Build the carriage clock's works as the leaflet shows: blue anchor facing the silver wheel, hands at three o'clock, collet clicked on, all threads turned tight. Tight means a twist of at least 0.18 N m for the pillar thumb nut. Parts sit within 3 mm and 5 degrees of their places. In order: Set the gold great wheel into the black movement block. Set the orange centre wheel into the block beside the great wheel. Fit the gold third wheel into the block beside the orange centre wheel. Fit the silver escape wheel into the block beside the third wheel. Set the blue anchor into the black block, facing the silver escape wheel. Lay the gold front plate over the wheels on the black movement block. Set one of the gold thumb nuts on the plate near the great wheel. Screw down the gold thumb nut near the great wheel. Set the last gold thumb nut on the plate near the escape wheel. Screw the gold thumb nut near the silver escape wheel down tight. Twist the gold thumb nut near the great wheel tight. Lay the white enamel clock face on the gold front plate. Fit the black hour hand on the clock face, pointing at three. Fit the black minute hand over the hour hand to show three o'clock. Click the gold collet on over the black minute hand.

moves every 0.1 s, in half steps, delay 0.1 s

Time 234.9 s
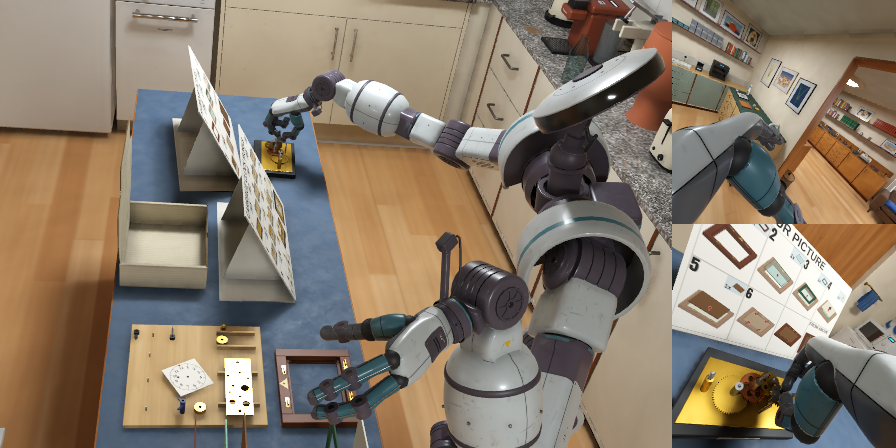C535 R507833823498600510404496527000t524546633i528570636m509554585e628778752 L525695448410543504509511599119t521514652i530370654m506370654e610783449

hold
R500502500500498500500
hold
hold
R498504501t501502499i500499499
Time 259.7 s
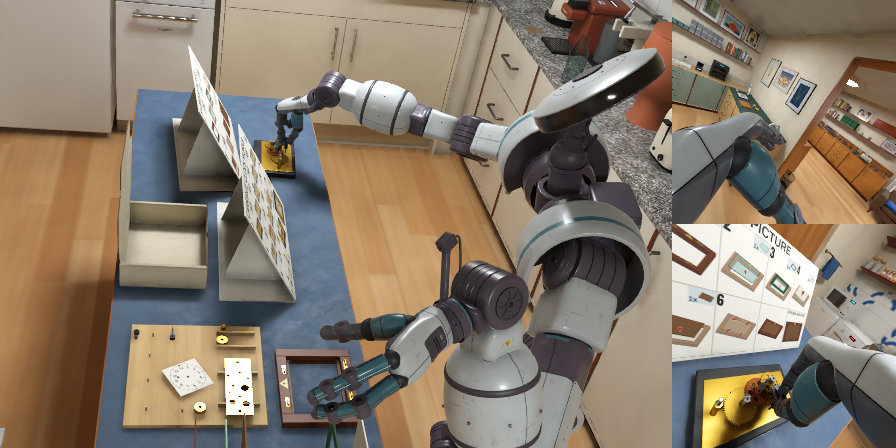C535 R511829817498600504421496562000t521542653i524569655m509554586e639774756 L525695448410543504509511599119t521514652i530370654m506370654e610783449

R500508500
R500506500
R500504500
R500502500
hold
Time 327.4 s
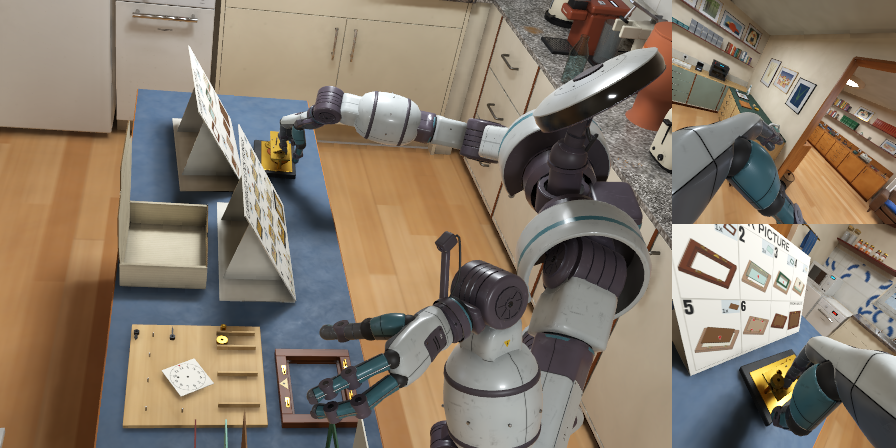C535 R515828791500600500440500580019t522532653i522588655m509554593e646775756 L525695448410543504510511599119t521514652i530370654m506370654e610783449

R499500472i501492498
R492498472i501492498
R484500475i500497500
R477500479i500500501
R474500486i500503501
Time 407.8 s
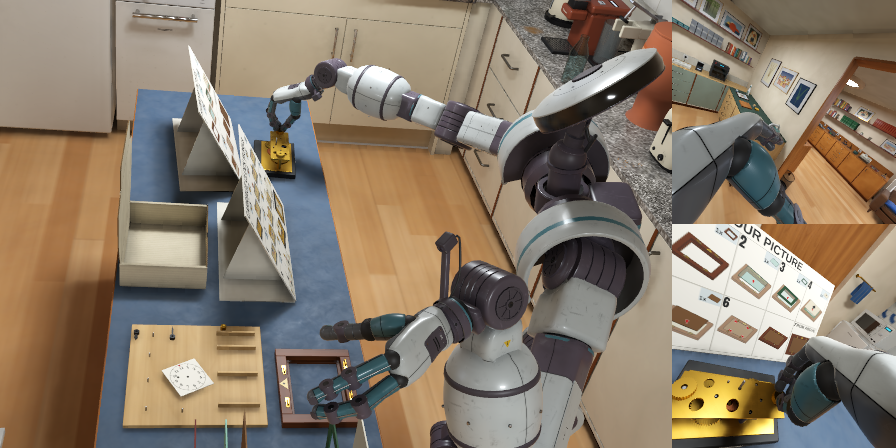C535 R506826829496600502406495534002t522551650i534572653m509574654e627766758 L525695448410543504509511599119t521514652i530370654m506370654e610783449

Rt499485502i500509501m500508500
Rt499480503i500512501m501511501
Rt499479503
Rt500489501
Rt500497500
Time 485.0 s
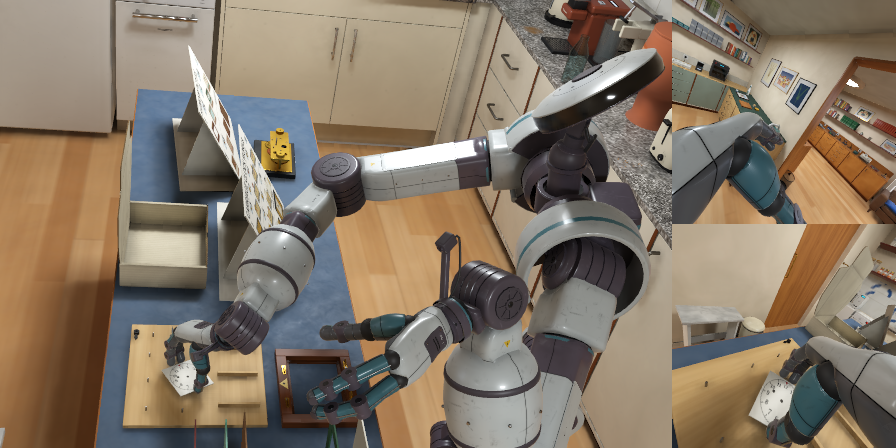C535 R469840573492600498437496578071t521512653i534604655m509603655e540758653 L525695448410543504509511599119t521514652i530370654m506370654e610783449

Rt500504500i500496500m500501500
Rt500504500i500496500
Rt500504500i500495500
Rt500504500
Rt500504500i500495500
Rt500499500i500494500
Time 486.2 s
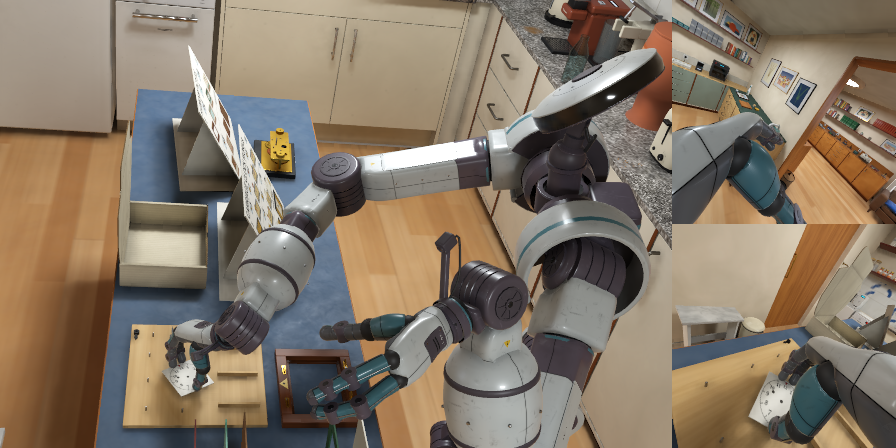C535 R469840573492600498437496578061t521517653i534596655m509600654e540758653 L525695448410543504509511599119t521514652i530370654m506370654e610783449

hold
R501496502
R500490500
R500478500
R500468500
R500454500
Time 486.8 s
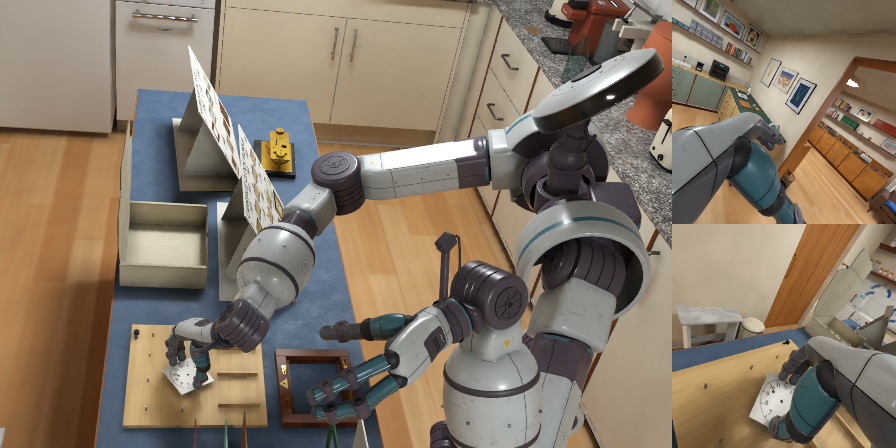C535 R469838573492600498437496578061t520518653i534596655m509601654e540758654 L525695448410543504509511599119t521514652i530370654m506370654e610783449

R500446500e491470508
R500448500e492468505
R500462500
R500480500
hold
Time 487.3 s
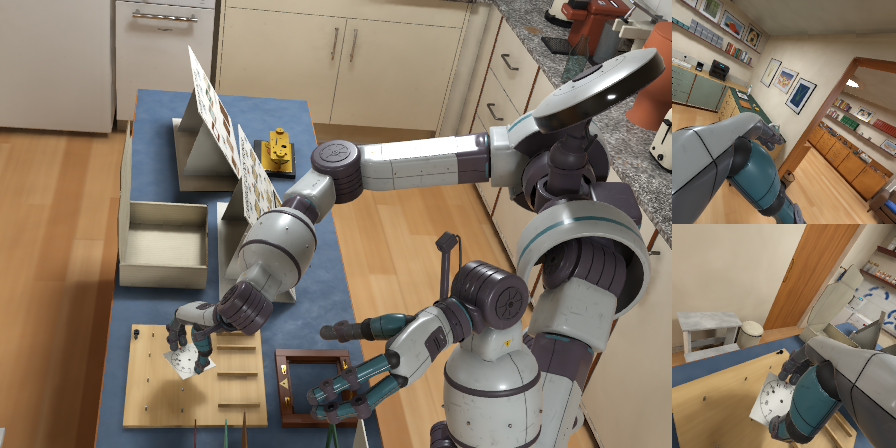C535 R469826573491600498437496578061t520518653i534596655m509601654e538751656 L525695448410543504509511599119t521514652i530370654m506370654e610783449

hold
hold
R500470500
R500438500
R501408502e490450514
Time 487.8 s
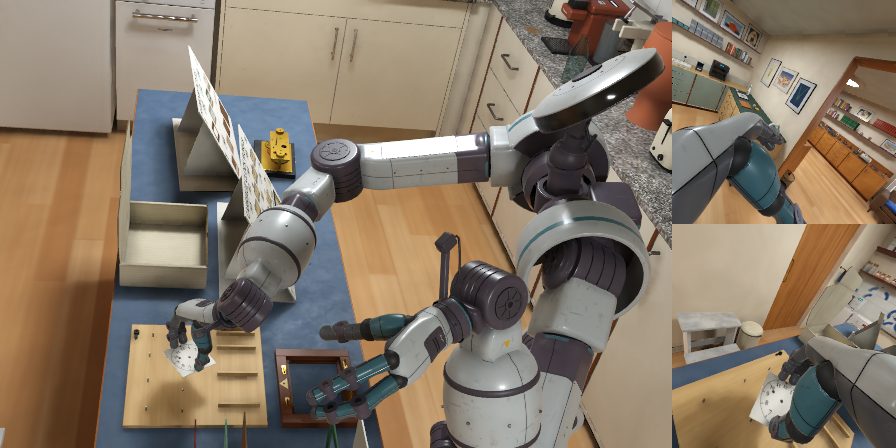C535 R469824573492600498437496578061t520518653i534596655m509601654e538750656 L525696448410543504509511599119t521514652i530370654m506370654e610783449

R504400507e489444519
R506396527502498503500e494444542
R509406551502494506500e500450567
R514420577502492511500e507454593
R519436592503490512500e516460606
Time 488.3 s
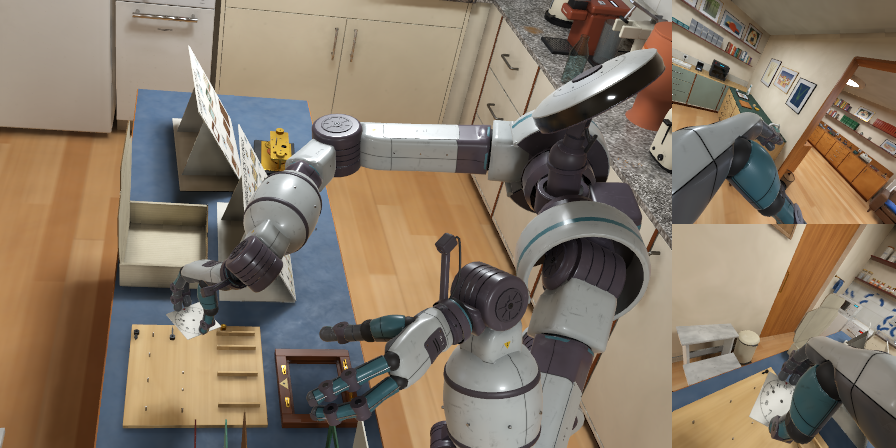C535 R469799579488599499436494576061t520518653i534596655m509601654e536737665 L525696448410543504510511599119t521514652i530370654m506370654e610783449

R519446600504490514500e524464611
R519444600504488514500e531462611
R519446597504488514500e537464609
R518446598504490514500e540466607
R518444598504490514500e548466605
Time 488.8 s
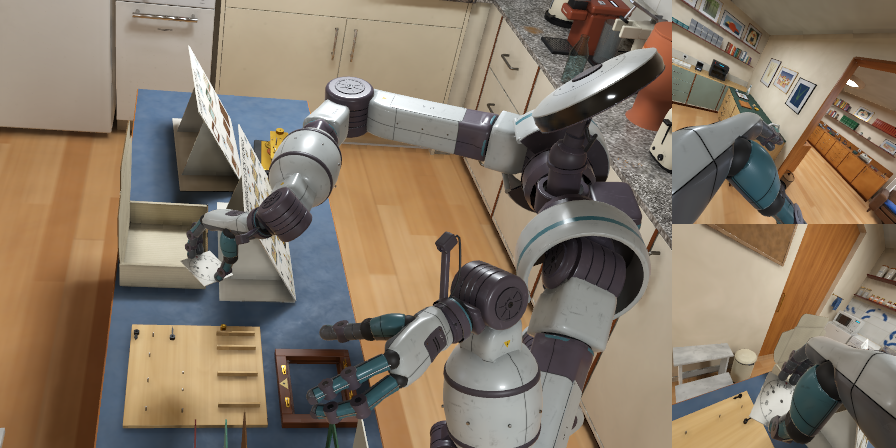C535 R473784604475597500430483569061t520518653i534596655m509601654e542727694 L525695448410543504510511599119t521514652i530370654m506370654e610784449

R519446600503490512500e555468605
R519444600504490514500e563468602
R519450600504490514500e569472601
R519452600503490512500e575474599
R518456602505490508500e580478596
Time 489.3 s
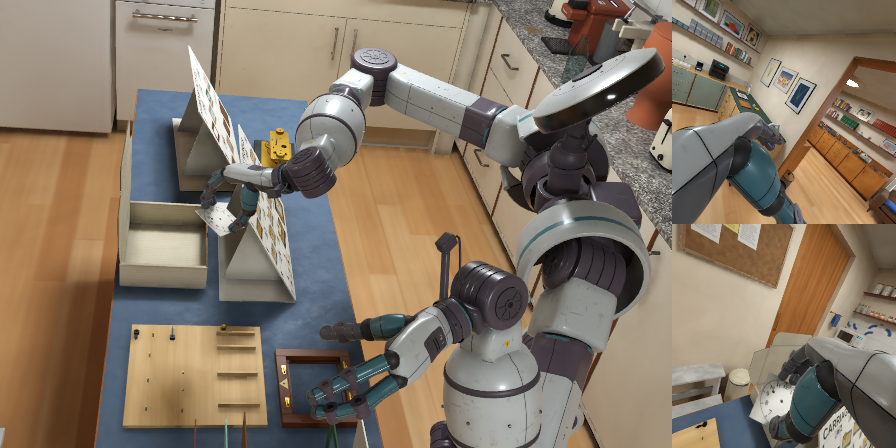C535 R477769629463593500427471562061t520518653i534596655m509601654e557719721 L525695448410543504510511599119t521514652i530370654m506370654e610784449

R519464607507490507500e587484591
R518470610509490506500e593486585
R518480610511492502500e593490578
R518488610511492498500e595494570
R516490611511492498500e597496566
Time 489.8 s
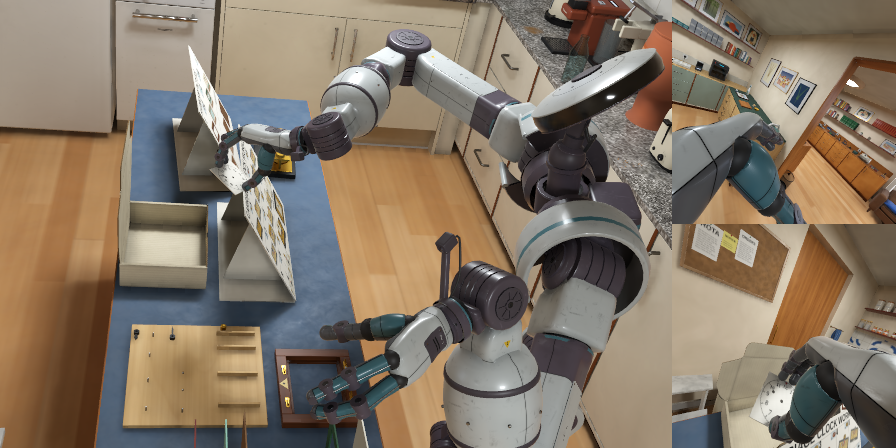C535 R481760657457590502424462553061t520518653i534596655m509601654e579715744 L525695448410543504510511599119t521514652i530370654m506370654e610783449

R517490612511492498500e601496561
R519496611512492497500e598500553
R519490611512492497500e600500548
R519494611512492497500e594504539
R516494611512492497500e595506537
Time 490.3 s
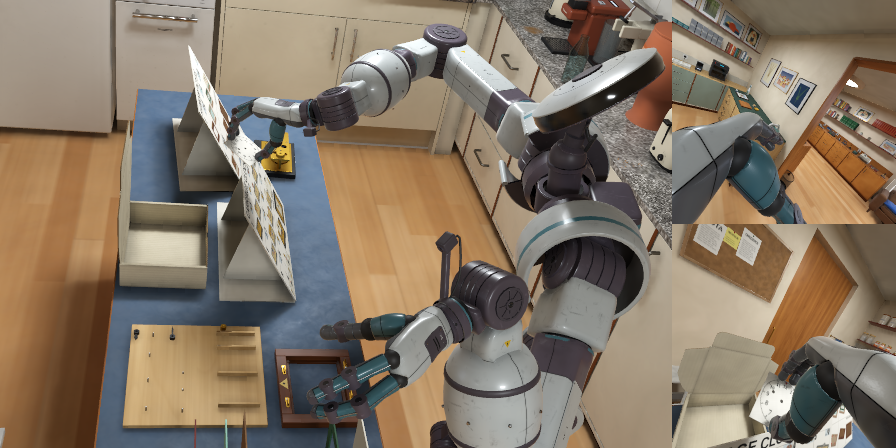C535 R486758686459591509419459542061t520518653i534596655m509601654e605714759 L525695448410543504510511599119t521514652i530370654m506370654e610783449

R516492611513492499500e593506530
R518490610513492499500
R519494611512492497500
R519496611511492498500
R517502612509492496500
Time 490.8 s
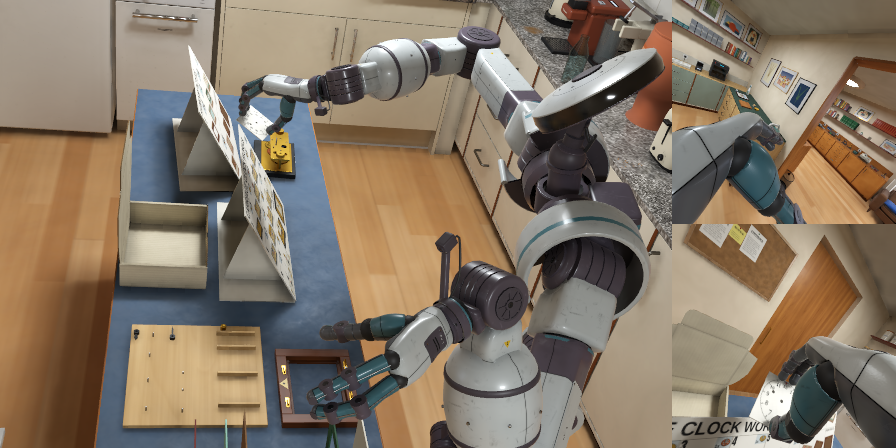C535 R490757716460590517415457531061t520518653i534596655m509601654e628716767 L525695448410543504510511599119t521514652i530370654m506370654e610783449

R517512612508492495500
R517526608505490492500
R515538605501490490500
R514550600497488488500
R512558597496488486500
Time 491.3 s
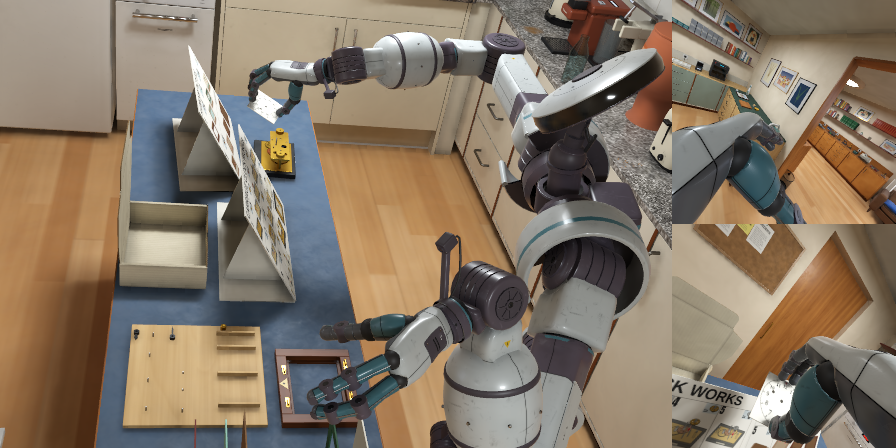C535 R494761744465592519410461521061t520518653i534596655m509601654e646719770 L525695448410543504510511599119t521514652i530370654m506370654e610783449

R512564592496488486500
R511566591495490484500
R511568591493490485500
R511568591493488485500
R513570591495488484500
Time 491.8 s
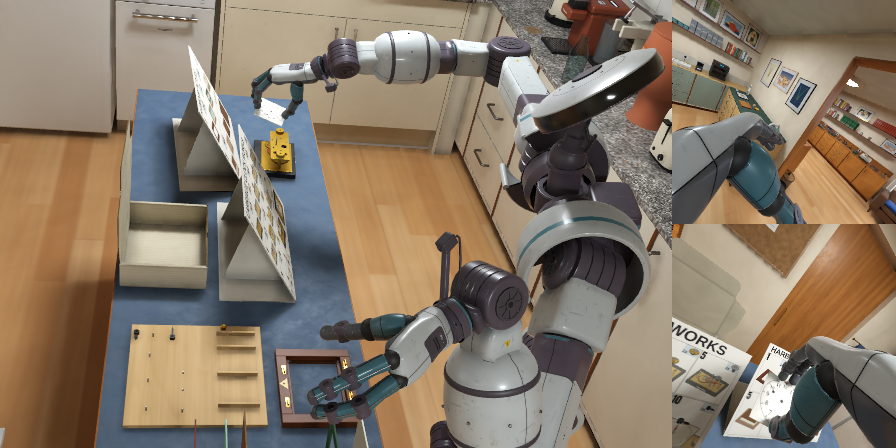C535 R497780770477597510404476512061t520518653i534596655m509601654e649721770 L525695448410543504510511599119t521514652i530370654m506370654e610783449

R512568590495488484500e474496500
R511568591495488484500
R510566593495488484500
R513574594494490483500
R511572588495490484500
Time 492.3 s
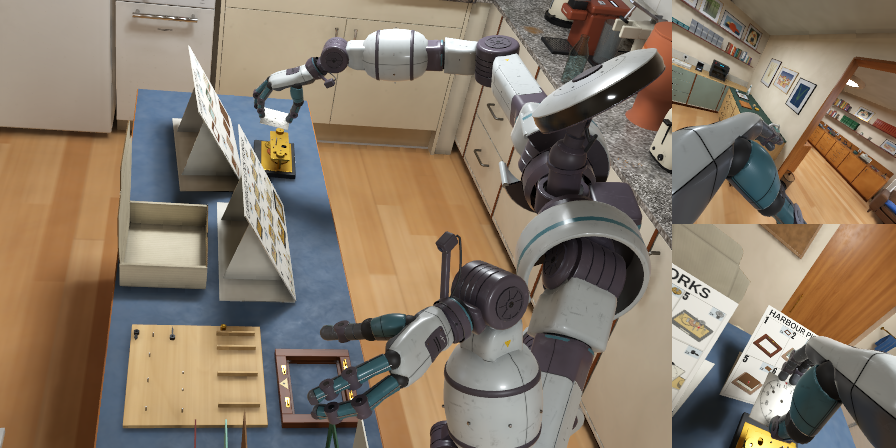C535 R501796792489599504401489503061t520518653i534596655m509601654e641721769 L525695448410543504509511599119t521514652i530370654m506370654e610783449

R509570580496490486500
R507570567498490489500
R503562538498494494500
R501550513
R501528502
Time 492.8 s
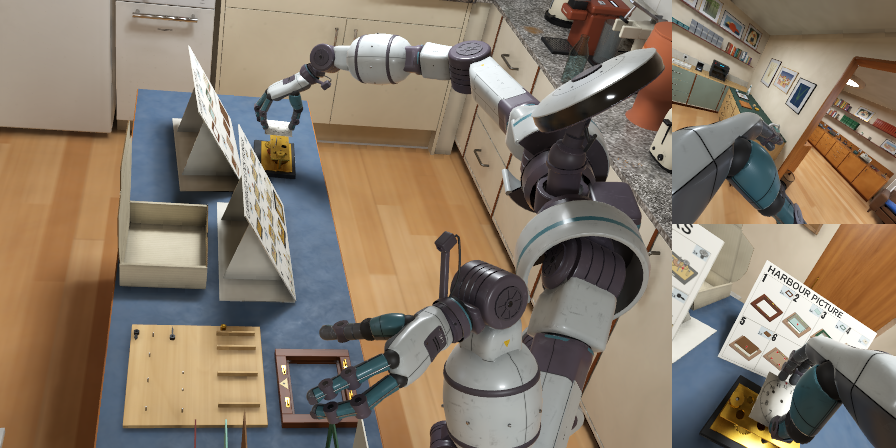C535 R503815810499600498400499495061t520518653i534596655m509601654e625727766 L525695448410543504509511599119t521514652i530370654m506370654e610783449

R502508499
hold
hold
R500502500
R500506500
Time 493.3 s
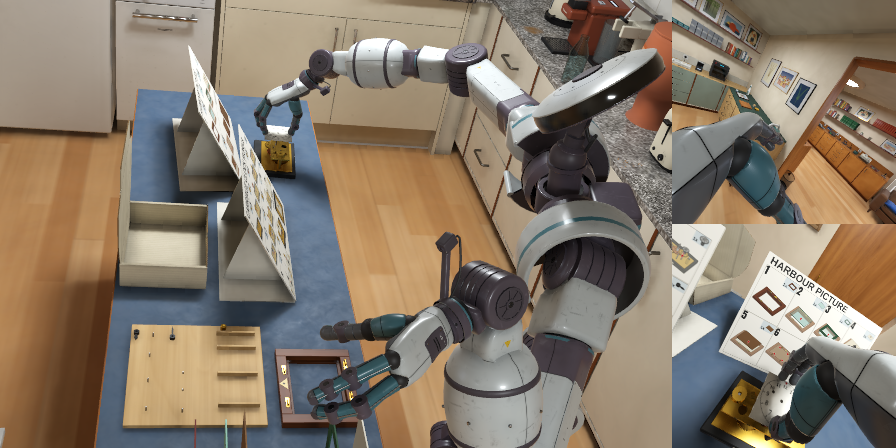C535 R503818810500600499400500495061t520518653i534596655m509601654e624728766 L525695448410543504509511599119t521514652i530370654m506370654e610783449

R501508497
R501510497
R500508500
R500508500
R498506501
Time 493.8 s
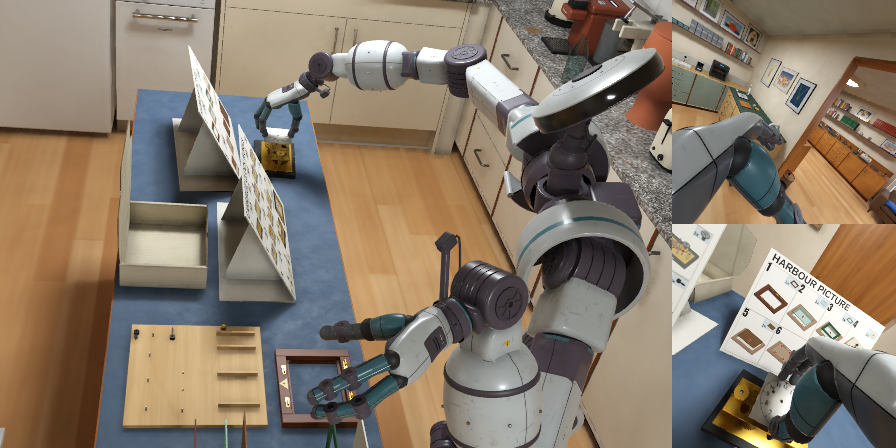C535 R503820810500600499400500495061t520518653i534596655m509601654e624729766 L525695448410543504509511599119t521514652i530370654m506370654e610783449

R498506501
R498504501
R498504501
R498504501
R500504500
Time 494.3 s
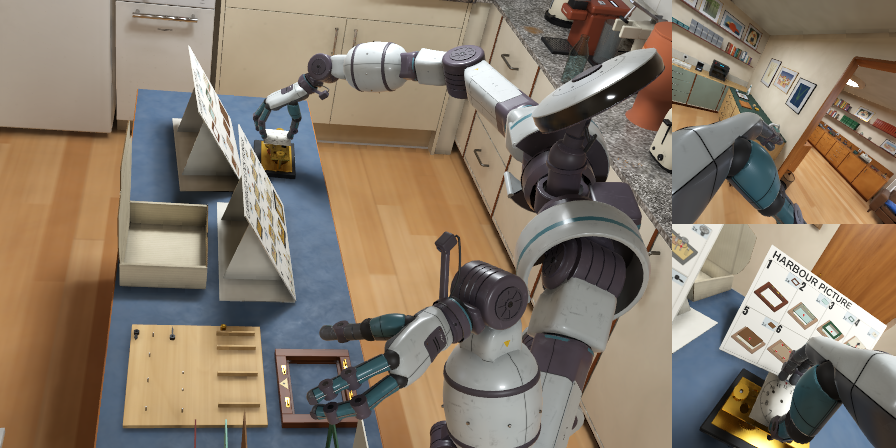C535 R503822810500600499400500495061t520518653i534596655m509601654e623730766 L525695448410543504509511599119t521514652i530370654m506370654e610783449

R500504500
R500504500
R502504499
hold
hold
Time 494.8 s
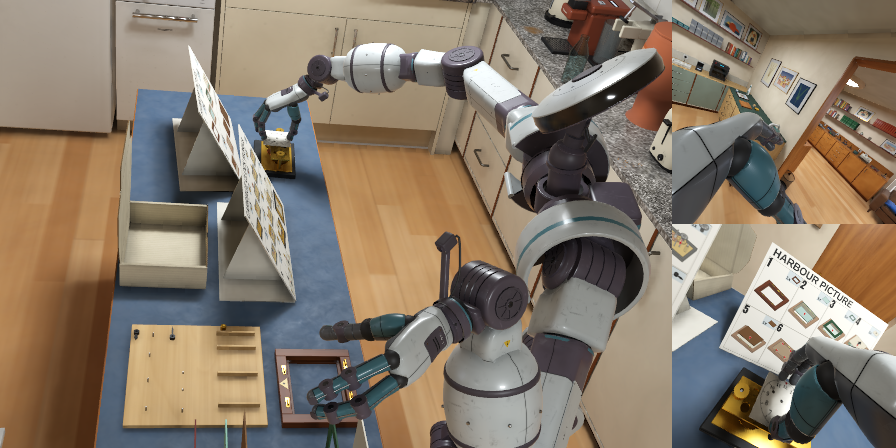C535 R503823810500600499400500495061t520518653i534596655m509601654e622730766 L525695448410543504509511599119t521514652i530370654m506370654e610783449

hold
R500502500
R499506503
R499510503
R500512500
R500512500
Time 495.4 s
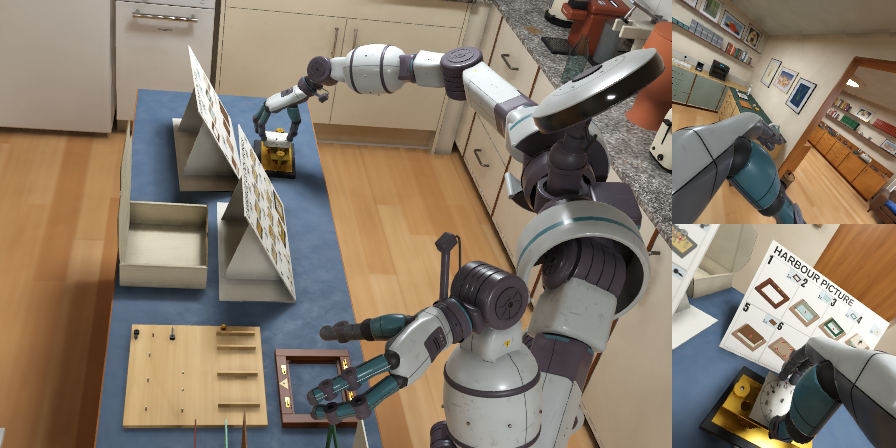C535 R503824810500600499400500495061t520518653i534596655m509601654e622731765 L525695448410543504509511599119t521514652i530370654m506370654e610783449

R500510500
R500508500
R500506500
R500506500
R500506500
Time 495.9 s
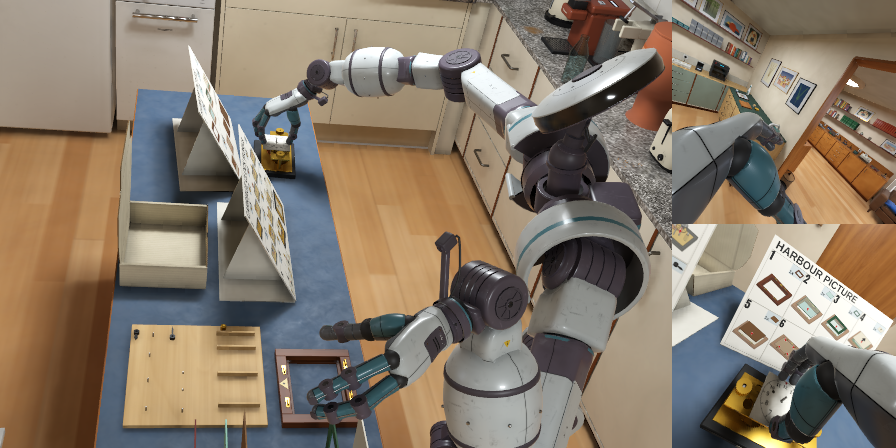C535 R503827810500600499400500495061t520518653i534596655m509601654e621732765 L525695448410543504509511599119t521514652i530370654m506370654e610783449

R500506500
R500506500e494494499
Re494494499
hold
hold
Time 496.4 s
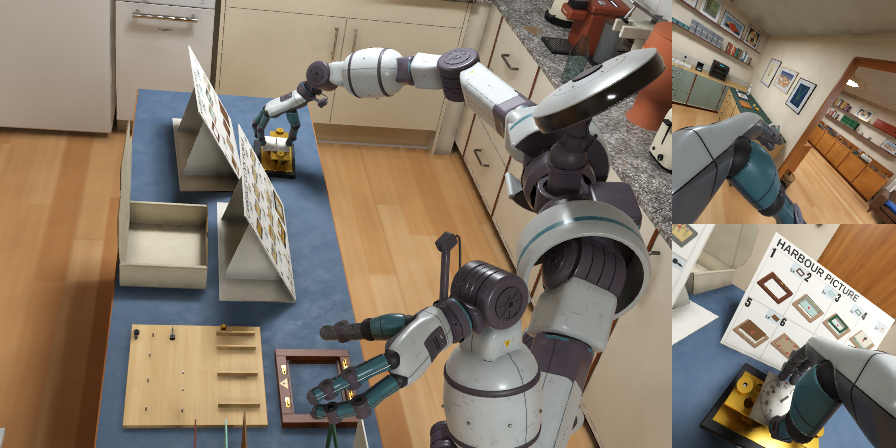C535 R503828810499600499400499495061t520518653i534597655m509601654e620732765 L525695448410543504509511599119t521514652i530370654m506370654e610783449

hold
R500500500
Rt502509499i499495499
Rt501504500i500499500m500498500
Rt501499500i500503500m500501500
Rt501497500i500505500
Rt501496500i500505500
Rt501496500
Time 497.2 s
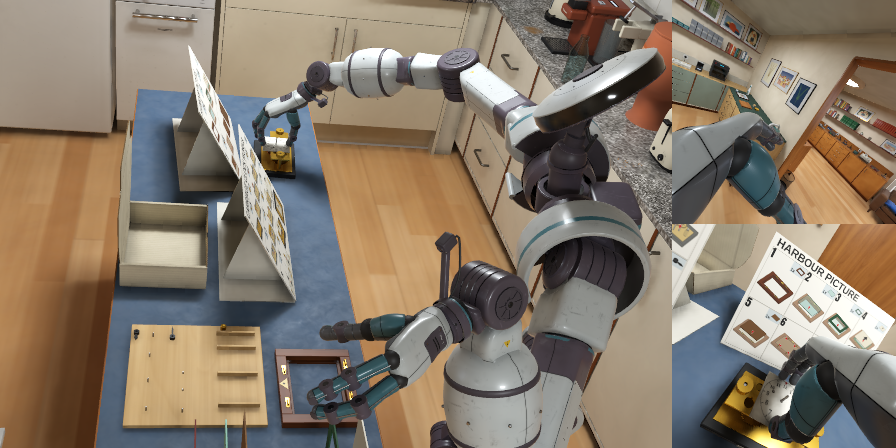C535 R503828810500600499400500495063t521517653i534599655m509601654e620732765 L525695448410543504509511599119t521514652i530370654m506370654e610783449

Rt501497500
hold
R500490500
R500468500
R499446510
R500432526t500501500
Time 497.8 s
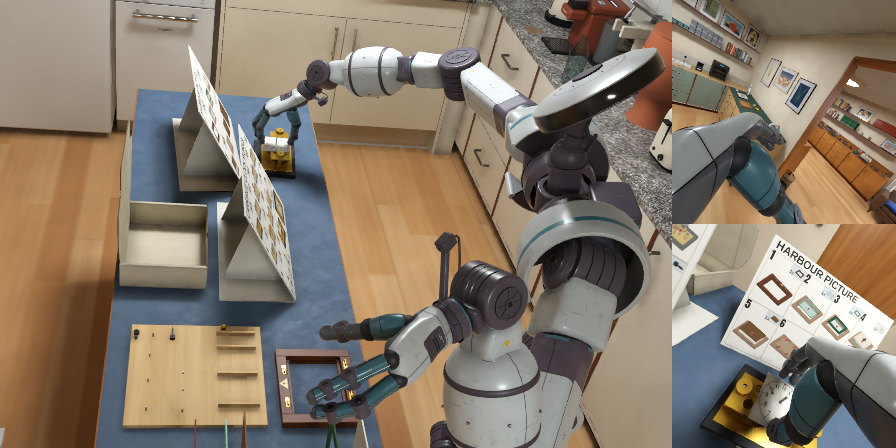C535 R503826810500600499400500495068t522513653i534602655m509602654e621731765 L525695448410543504509511599119t521514652i530370654m506370654e610783449

R500434533
R498448534
R498468523
R498486511
hold
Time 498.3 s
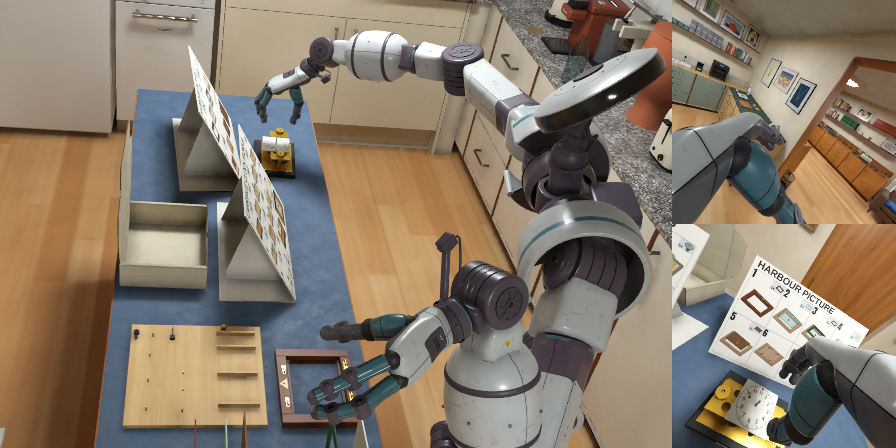C535 R502811817499600499400499495068t522514653i534602655m509602654e621728765 L525695448410543504509511599119t521514652i530370654m506370654e610783449

hold
hold
Rt499499500i499501500m500499500
Rt499494501i497508501m499487497
Rt500484501i494517501m498464476
Rt500478500i491523499m499457454
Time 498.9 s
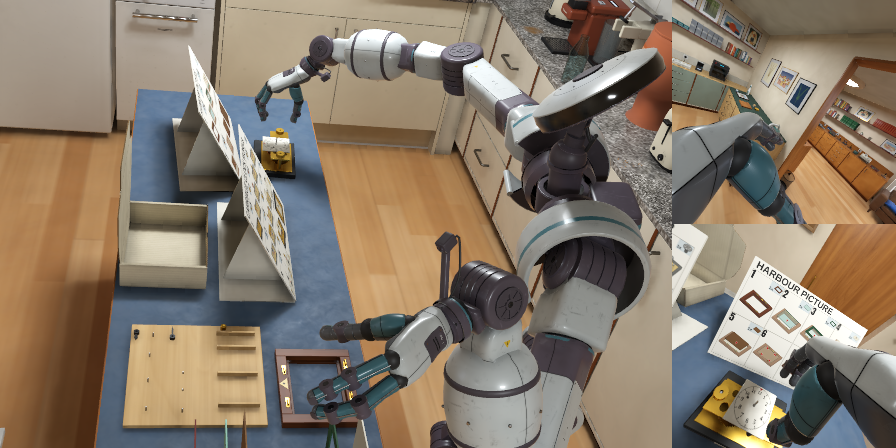C535 R502811817500600499400500495071t521507654i531611656m508585648e620727765 L525695448410543504509511599119t521514652i530370654m506370654e610783449

Rt501482499i493519497m500470448
Rt500488498i494510497m501488465
Rt500494498m501498486
Rm501499494
Rm500500497
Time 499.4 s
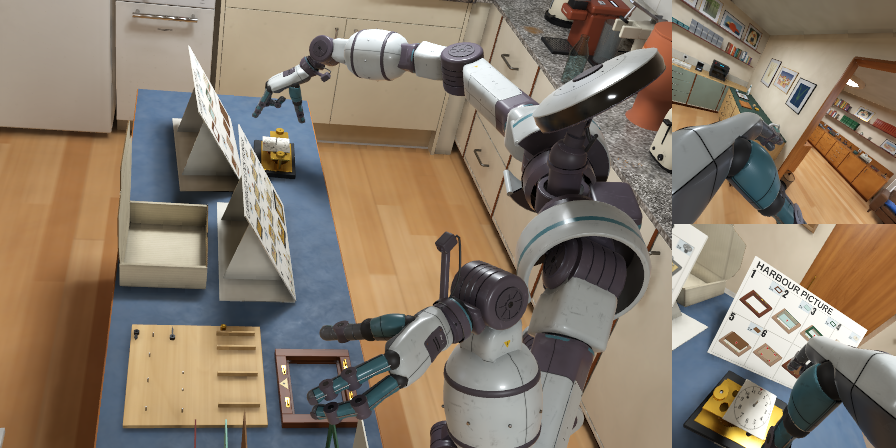C535 R502811817500600499400500495085t522486652i522630653m508555595e620727765 L525695448410543504509511599119t521514652i530370654m506370654e610783449

R497490492501500502500t500506502i500497501
R494472475503502505500t500510502i500493502
R488456451505506508500t500512501i500490501
R480448425507508515500t500510500i499490501
R476446406509508518500t500509499i499491500e568474513
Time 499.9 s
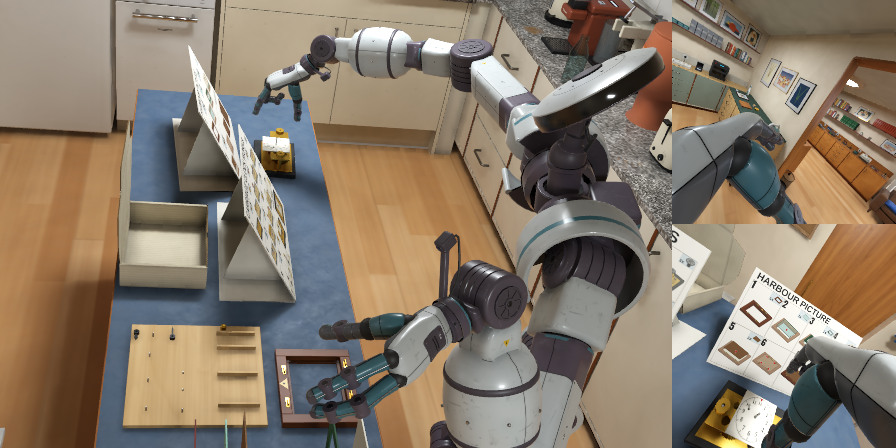C535 R500805811495600502400495498069t522498654i522620655m508555593e626725767 L525695448410543504509511599119t521514652i530370654m506370654e610783449

R474446400509508518500t500510500i500491500e559478510
R471448400509508521500t500510500i500489500
R471448402509508521500t500510497i500489497
R472448404507508519500t501510489i501489491
R472448401507508519500t502510484i502490486
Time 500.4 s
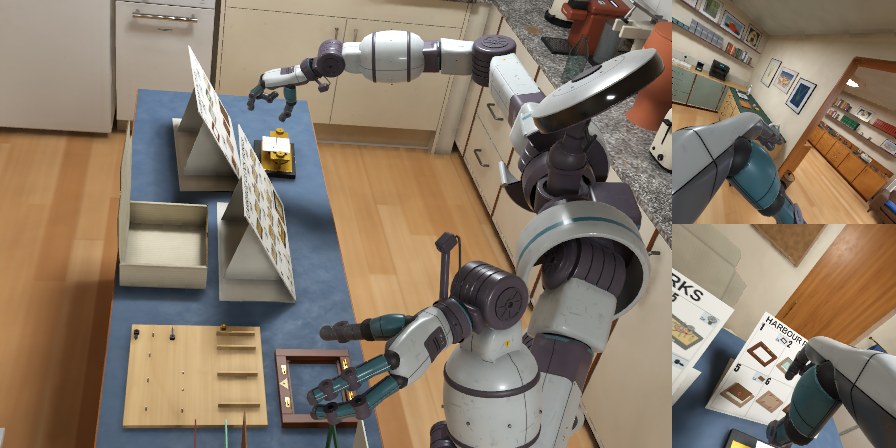C535 R493791786479597512403478504045t522513652i521603653m508555593e641721769 L525695448410543504509511599119t521514652i530370654m506370654e610783449

R472450401509508518500t502508483i503491484
R472452401509508518500t501507489i502492489
R470456401506508517500t501508495i502491495
R468464399504508517500t500509499i501490499
R466474396501508513500t500509500i501489500e459492495
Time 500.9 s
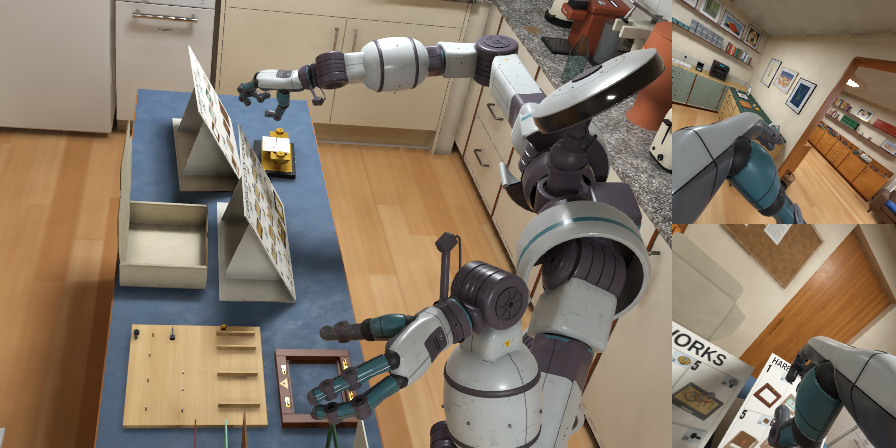C535 R485778760465591520408462509023t524527633i525587635m508555593e641720769 L525695448410543504509511599119t521514652i530370654m506370654e610783449

R465484394499508510500t500506500i501495500
R464490392495506508500t500505500i500496500
R467504393492506505500t500498500i500499500
R465508394491506504500t500497499i500496499m500500499
R465510394491506504500t500499500i500499500m500500501e427500483
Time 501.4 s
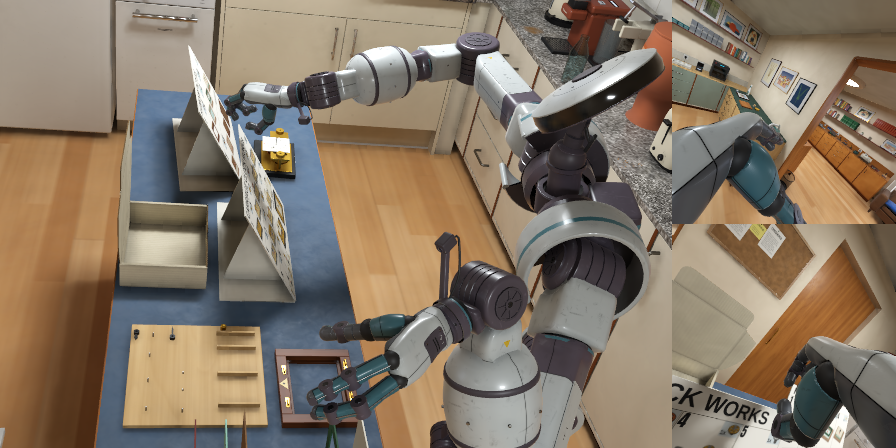C535 R477775732459589519412456517012t524534633i526579635m508554593e628720767 L525695448410543504509511599119t521514652i530370654m506370654e610783449

R465510394489504502500t500504500i500499500m500500501e421498477
R465508394491504504500m500500501e422502474
R465508394489506505500t500504500e420506471
R465510394489506505500t500501499i500498499m500500499e420508468
R465510394489504502500t500499500i500500501m501500500e417510463
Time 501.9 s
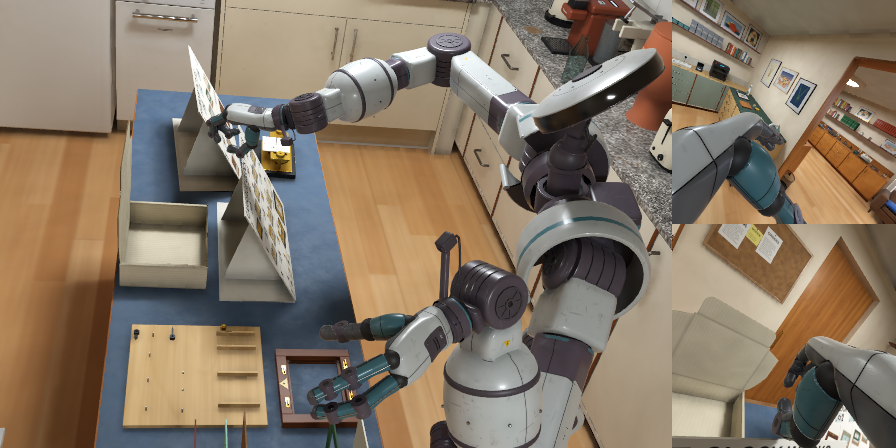C535 R468777704457589513414455526009t524537633i526578635m508554593e608721761 L525695448410543504509511599119t521514652i530370654m506370654e610783449

R464506392491504504500t500499500i500499500e419510459
R465514394491506501500t500502499i500498499m500500499e415514452
R465516394491506501500t500502500i500500499m499500500e413514446
R466528396492506498500i500501500e414516441
R466538398494506494500e415520434
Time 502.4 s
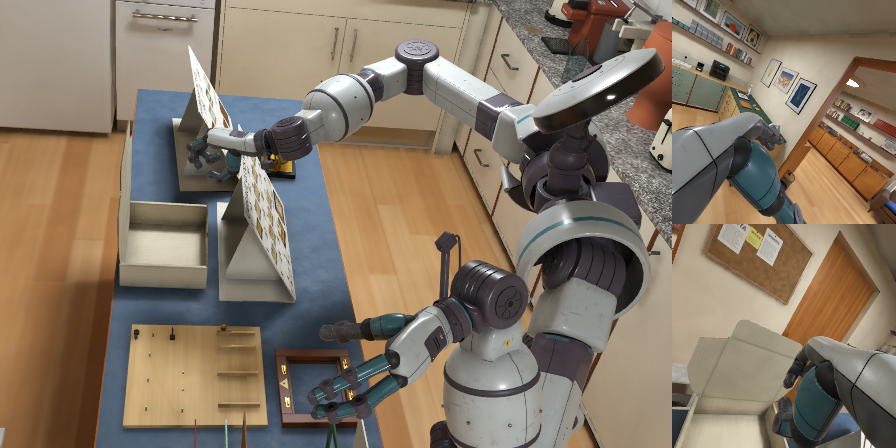C535 R459781676456590507416457534007t524538633i526576635m508554592e586724749 L525696448410543504509511599119t521514652i530370654m506370654e610783449

R466544403495508492500e416520428
R468556406495508489500e418524424
R468562409496508486500e420526420
R467562412497508485500e424526415
R470564412499508484500e431528411
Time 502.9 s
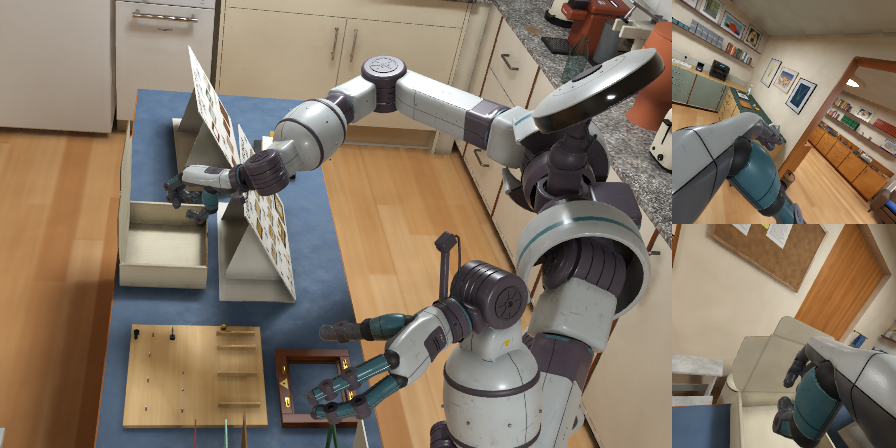C535 R451795651466594505415467541007t524538633i526577635m508554593e565729730 L525695448410543504509511599119t521514652i530370654m506370654e610783449

R470564412497508485500e436530408
R470562412497508485500e441530405
R470566412497506485500e446534401
R467564412497506485500e451534398
R468564413497508485500e455536393
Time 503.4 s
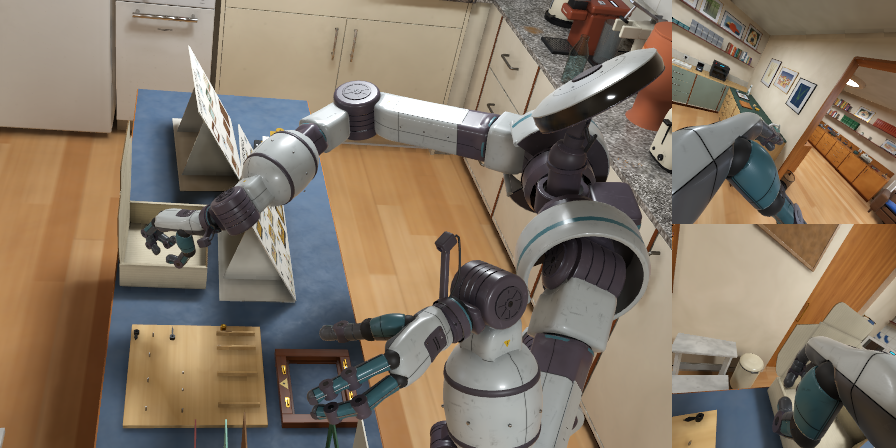C535 R443813626482598505414482548007t524538633i526577635m508554593e546739700 L525695448410543504509511599119t521514652i530370654m506370654e610783449

R471568414497508485500e462538389
R470564417497508485500e469536389
R477558434498506489500e481532408
R489556464e492532443
R496538491e500522478
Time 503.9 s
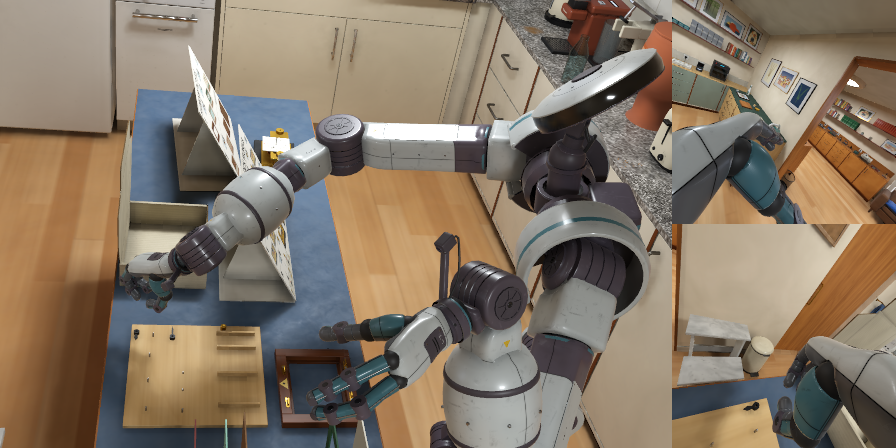C535 R438830608494600504416492554007t524538633i526577635m508554593e540748676 L525696448410543504509511599119t521514652i530370654m506370654e610783449

R499520503
hold
R501500502500500500500
hold
hold
